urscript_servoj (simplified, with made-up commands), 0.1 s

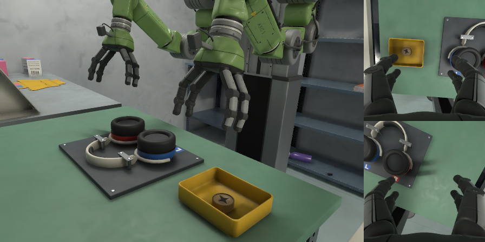R joints -6 -25 87 64 133 138 -159, 514 -127 1012, 29 13 -95, 42 -91 1, 120, tips 18 -68 146, 18 68 147, -18 68 146, -18 -68 146. L joints 11 -27 95 51 135 127 -144, 527 281 1001, 30 4 -95, 4 -100 -3, 110, tips 18 63 147, 18 -63 147, -18 -62 147, -18 62 146. Torso joints 716. Base. Camera 886 617 1152, -63 -71 -32, -76 65 3
right: servoj([-0.1062, -0.4436, 1.5245, 1.1123, 2.3220, 2.4118, -2.7674])
right: rq_move(12)
right: set_thumb([0.018, -0.068, 0.146])
right: set_index([0.018, 0.068, 0.147])
right: set_middle([-0.018, 0.068, 0.146])
right: set_ring([-0.018, -0.068, 0.146])
left: servoj([0.1920, -0.4666, 1.6606, 0.8887, 2.3638, 2.2230, -2.5146])
left: rq_move(33)
left: set_thumb([0.018, 0.063, 0.147])
left: set_index([0.018, -0.063, 0.147])
left: set_middle([-0.018, -0.062, 0.147])
left: set_ring([-0.018, 0.062, 0.146])
set_torso([0.716])
set_base([0.000, 0.000, 0.0000])

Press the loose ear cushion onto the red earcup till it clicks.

halt
